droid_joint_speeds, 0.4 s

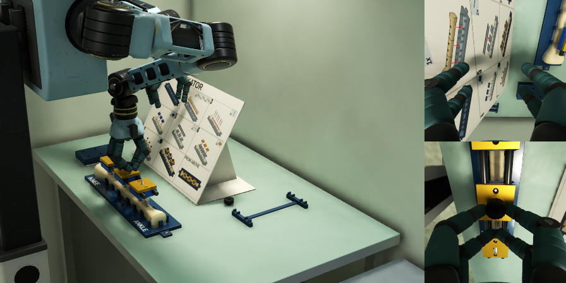R joints 78 -4 -120 107 -110 69 -62, 223 50 114, -1 -5 -100, 100 0 -1, 20, tips 18 -17 131, 19 19 131, -19 7 127, -19 -7 128. L joints 86 54 -102 114 -100 76 -119, 423 199 220, 1 0 -100, -100 1 -1, 67, tips 19 42 131, 19 -42 131, -19 -42 131, -19 42 131. Torso joints 909. Base. Camera -403 -1366 795, 49 79 -37, 85 -53 0

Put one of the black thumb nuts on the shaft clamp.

[0.00, 0.00, 0.00, 0.00, 0.00, 0.00, 0.00, 0.75, 0.000, -0.033, 0.008, 0.000, 0.045, 0.012, 0.000, 0.014, 0.002, 0.000, -0.014, 0.002, 0.00, 0.00, 0.00, 0.00, 0.00, 0.00, 0.00, 0.39, 0.000, 0.000, 0.000, 0.000, 0.000, 0.000, 0.000, 0.000, 0.000, 0.000, 0.000, 0.000, 0.000, 0.000, 0.000, 0.000]
